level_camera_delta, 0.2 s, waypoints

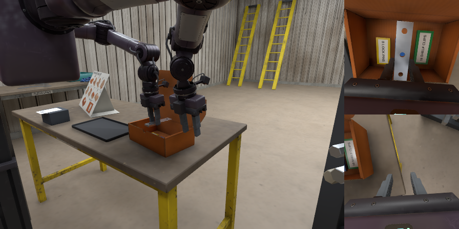R 58 239 632, 15 98 14, 68 0 -73, 40. L -79 277 852, 8 99 7, 66 0 -75, 32. Base. Camera 1181, -1 28 96, 100 2 0

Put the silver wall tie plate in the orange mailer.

R499500501 L504540497500498499490 B500500500
